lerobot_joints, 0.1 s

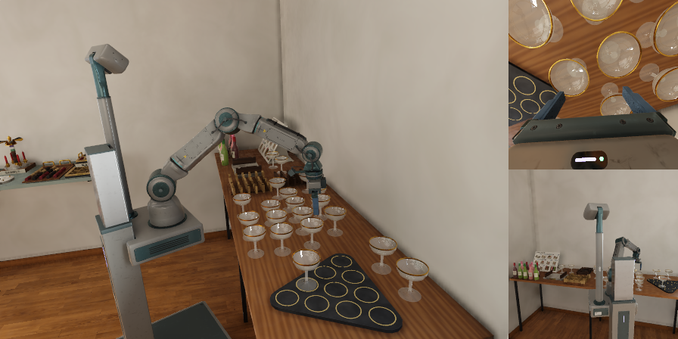R joints 21 46 -27 75 23 61 -11, 563 -375 155, 5 -3 -100, 65 76 1, 110. Torso joints 510. Base. Camera -259 -1317 729, 48 82 -31, 85 -52 -6
{"j1.pos": 21.0, "j2.pos": 46.2, "j3.pos": -27.5, "j4.pos": 74.7, "j5.pos": 22.8, "j6.pos": 61.2, "j7.pos": -10.6, "grip.pos": 100, "t1.pos": 509.5, "forward.pos": 0.0, "left.pos": 0.0, "turn_left.pos": 0.0}

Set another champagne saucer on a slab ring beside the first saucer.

{"j1.pos": 17.1, "j2.pos": 47.9, "j3.pos": -26.3, "j4.pos": 71.2, "j5.pos": 22.3, "j6.pos": 62.1, "j7.pos": -7.6, "grip.pos": 100, "t1.pos": 509.5, "forward.pos": -0.2, "left.pos": 0.0, "turn_left.pos": 0.0}
